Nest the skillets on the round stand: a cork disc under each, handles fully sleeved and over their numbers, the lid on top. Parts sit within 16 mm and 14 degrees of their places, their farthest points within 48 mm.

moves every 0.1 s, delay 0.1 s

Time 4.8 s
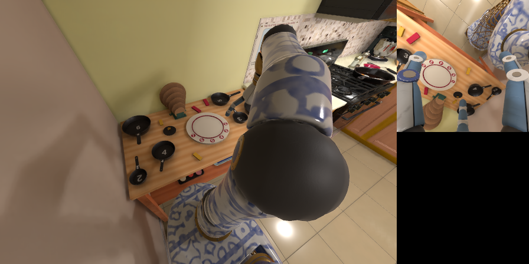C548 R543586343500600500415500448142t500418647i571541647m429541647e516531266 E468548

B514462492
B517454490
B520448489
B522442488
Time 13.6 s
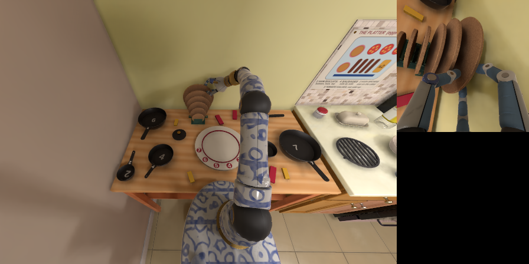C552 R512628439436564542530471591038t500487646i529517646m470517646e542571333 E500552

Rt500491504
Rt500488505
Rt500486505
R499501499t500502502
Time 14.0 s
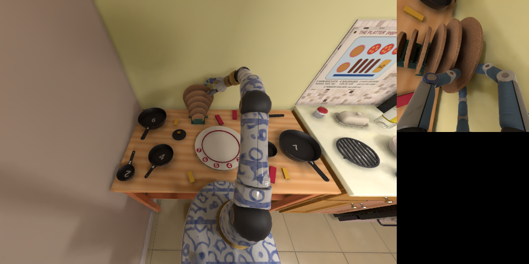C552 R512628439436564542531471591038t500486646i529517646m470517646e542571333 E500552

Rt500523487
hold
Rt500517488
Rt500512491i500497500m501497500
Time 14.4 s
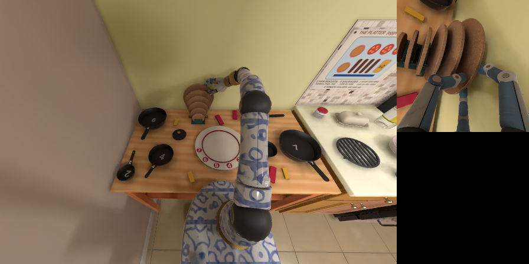C552 R512628438436565542530471591031t500501640i529520647m470520647e542571333 E500552

Rt500513490i501494500m501494500
Rt500514489i501491500m501491500
Rt500514488i500487499m502487499
Ri499484498m502483498
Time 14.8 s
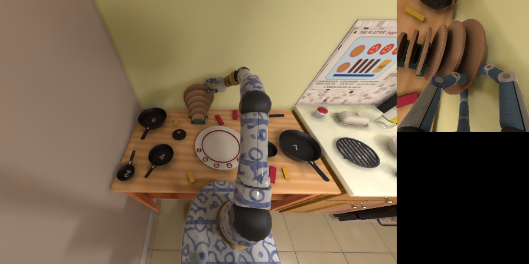C552 R512628438436565542530471591034t500502640i530521647m470521647e542571333 E500552

Ri498483497m504482497
hold
hold
R500495500i500495499m501496499
R501490500500500501500i499493498m501494498
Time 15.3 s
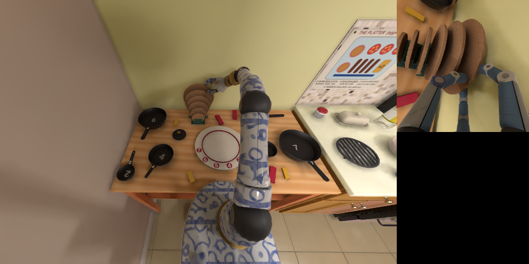C552 R512628438436565541530471591032t500501640i530520647m470519648e542571333 E500552

R504483499500500507500i499490497m500492497
R508477499501500513500i499486496m500488496
R511474500501500517500i498484496m501484496
R510475500501500519500i496483496m503483497
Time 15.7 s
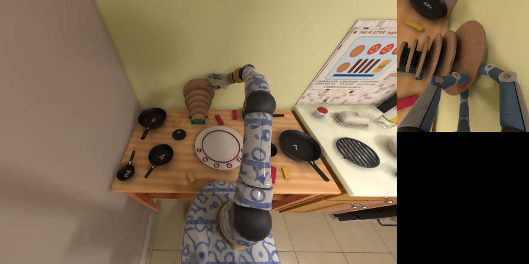C552 R514619438428556542534475591034t500503639i529520646m470521645e545571332 E500552

R509476500501500520500
R508475499501500520500
R507474499501500520500
R506473500501500519500
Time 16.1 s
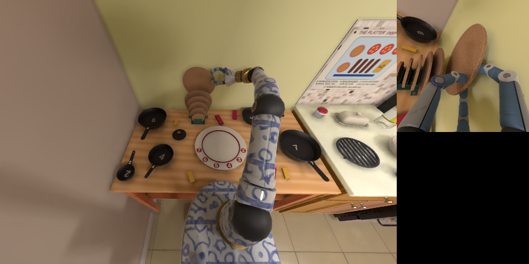C552 R517608438415533542540486591031t500501640i529519646m470519646e554574332 E500552

R505473500500500519500
R504474499500500519500e507506501
R506477491497499516500
R508482481493499512500
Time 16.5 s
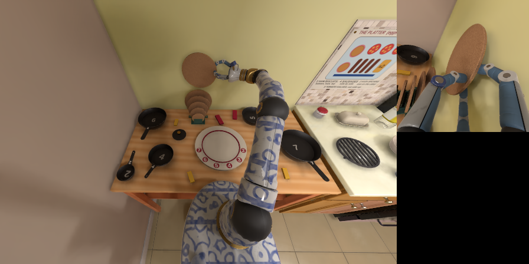C552 R519596437410509542542497591031t500501640i529519646m470519646e558577332 E500552

R515488467488499507500
R520494456484498502500
R522497452481497499500
R522498451480497499500
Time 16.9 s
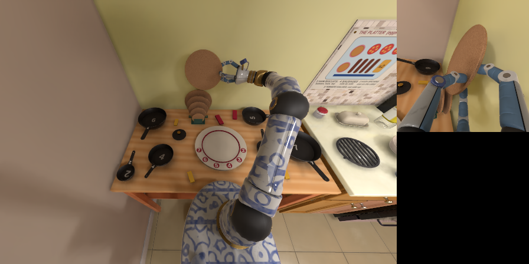C552 R526591422409509539540519589031t500501640i529519646m470519646e562565323 E500552

R522498451481498498500i500497502m500497502
R523497450481498498500i500495502m501495502
R522497451480499498500i500493502m501493502
R522500453480499498500i500487501m502487501
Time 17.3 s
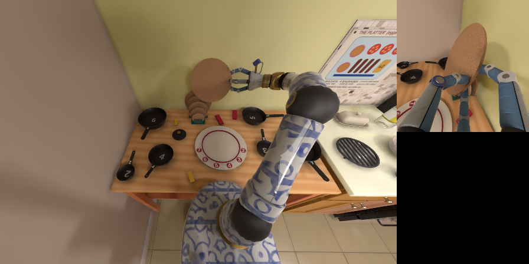C552 R536590401408521534540543581036t500505638i530522648m470522648e563552310 E500552

R520506456481499498500i499484498m503483498
R518512460481499497500i498483496m504482496
R515521466480500497500
R513529472480500497500
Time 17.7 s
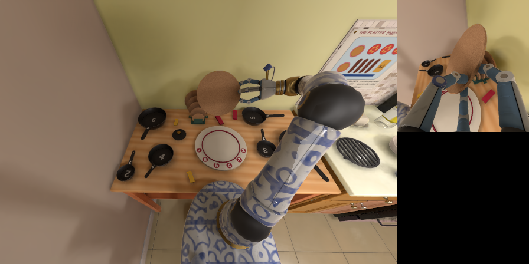C552 R544594382409532527541563566033t500503638i530520648m470520649e561545301 E500552

R511538477480501497500i500495497m499496497
R509545481481501496500i501494497m497494497
R508547484481501496500i502491497m496492497
R507547485481502496500i501485496m498486496
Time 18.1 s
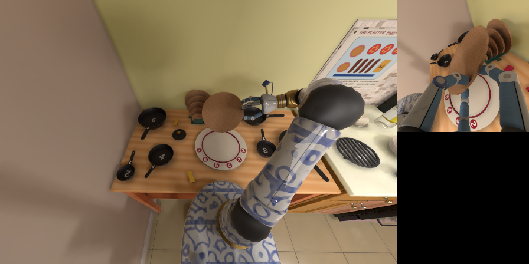C552 R549611372411542518545577544038t500505637i530523647m470523647e563546301 E500552

R506547485481503496500i498484497m501484497
R506547485482503495500i495482497m504482497
R506547485482503495500
R506546486482504495500
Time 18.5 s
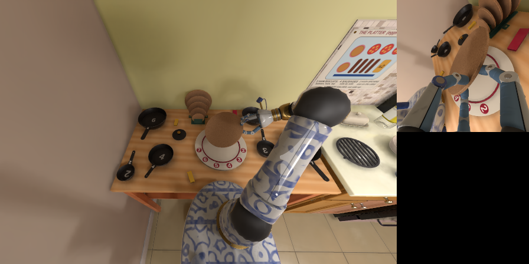C552 R552633365414551509551584519036t500505637i530522646m470522646e565551307 E500552

R505538488485503495500
R503528490489502496500
R502515495
R501505498498501499500
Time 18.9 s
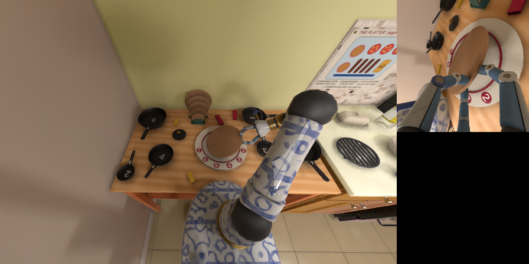C552 R553648360417556501556583500036t500505637i530522646m470521646e567556313 E500552

hold
hold
hold
R499509498500499499500
R498518496
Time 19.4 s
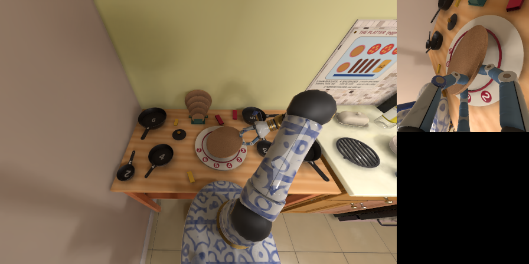C552 R554648360418557502557582499035t500503637i530521646m470521646e567557313 E500552

R497524495
R497526495
R498522497i500494500m501494500
R499515499i499489499m502489500
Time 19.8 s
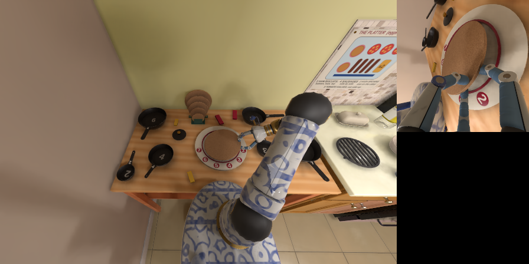C552 R553658358418557501557582499036t500504636i530522647m470522647e569561316 E500552

R499508500i499484498m503484499
Ri495482497m506481497
Ri492480496m509479496
Ri490479495m510479495
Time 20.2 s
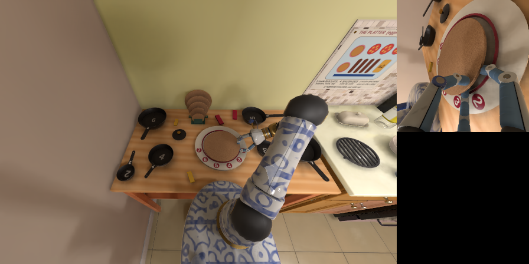C552 R552662358418557501557582499039t500506636i530524647m470523648e570563318 E500552

Rt500493506i491481495m509481495
Rt500484507i492482495
Rt500489503i496482496m504482496
R498500499t500489501i498489496m501489496
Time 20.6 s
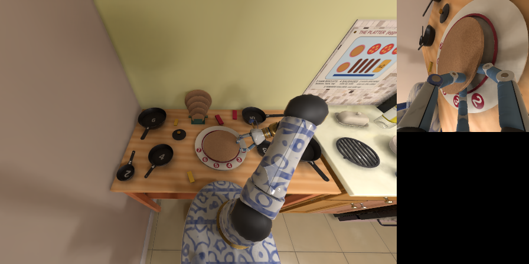C552 R553662358418557501557582499030t500494641i529514646m472514647e570563318 E500552

Rt500489501i502501499m496500499
Rt500489500i505512500m493511500
Rt500481504i509520502m491520502
Rt500486505i504512502m495515502
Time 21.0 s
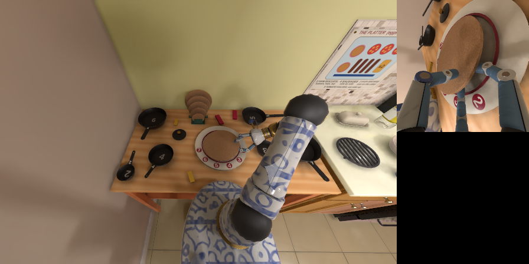C552 R552662358418557501557582499044t500481642i531517645m468516645e570563318 E500552

Rt500494504i500503501m500504501
Rt500501502i497496500m503496500
Rm503494500
Rt500501501i498497500m502497500
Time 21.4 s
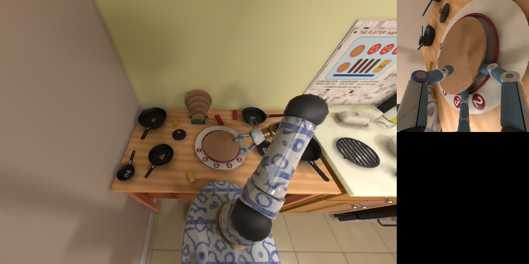C552 R552662358418558501558582499057t500472647i533524647m467524647e570563318 E500552

hold
hold
R501500500500500496500
R502500500500500492500
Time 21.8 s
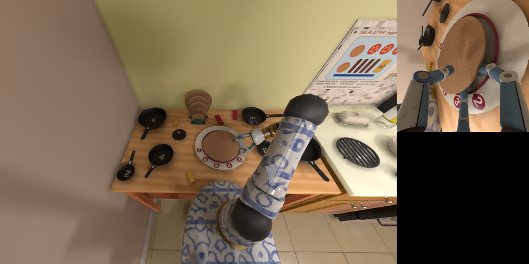C552 R552662358419558501558581499054t500472647i532522647m468522647e570563317 E500552

R502500500500500487500
R503500500500500482500
R504500500500500481500
R504498500500500482500
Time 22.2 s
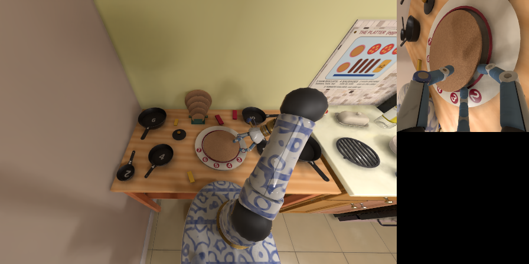C552 R554663358433574501574567499054t500472647i532522647m468522647e563557315 E500552

R505488500500500487500t500501499i501499500m500499500
R506476499500500493500i502499500m499499500
R506474499i502499500m498498500
R504479500i502499500
